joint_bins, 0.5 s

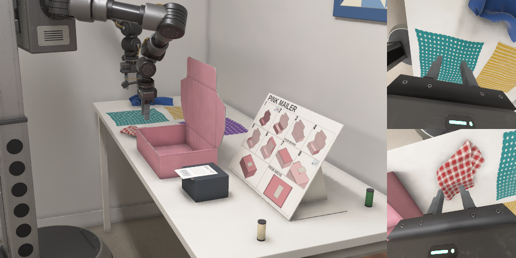R joints 82 34 -123 117 -49 -22 -2, 398 -201 879, 3 15 -99, 22 96 16, 38. L joints 87 22 -116 91 -63 -4 56, 523 191 914, 1 0 -100, 97 -22 0, 44. Torso joints 856. Base. Camera -465 -1983 1412, 50 81 -29, 85 -52 1

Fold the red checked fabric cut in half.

132 106 129 121 109 135 151 89 128 128 128 128 128 128 128 104 128 128 128 128
